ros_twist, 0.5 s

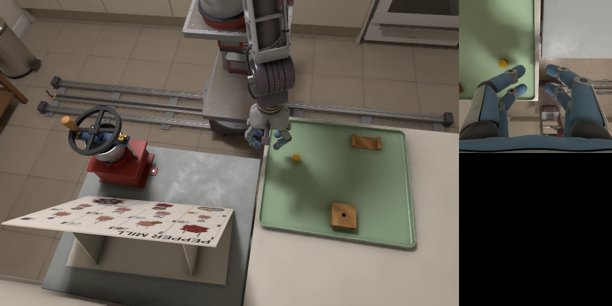R 691 195 97, 1 1 -100, 3 -100 -1, 32, tips 19 -23 146, 18 24 147, -18 24 147, -18 -24 147. Base. Camera 1119 217 832, -45 -14 -88, -17 98 -7

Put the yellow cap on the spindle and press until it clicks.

twist: {linear: {x: -0.026, y: 0.148, z: -0.081}, angular: {x: -0.01, y: 0.00, z: 0.02}}
gripper: {position: 0.031}
thumb: {thumb_x: 0.000, thumb_y: 0.000, thumb_z: 0.000}
index: {index_x: 0.000, index_y: 0.000, index_z: 0.000}
middle: {middle_x: 0.000, middle_y: 0.000, middle_z: 0.000}
ring: {ring_x: 0.000, ring_y: 0.000, ring_z: 0.000}
cmd_vel: {linear: {x: 0.000, y: 0.000}, angular: {z: 0.000}}
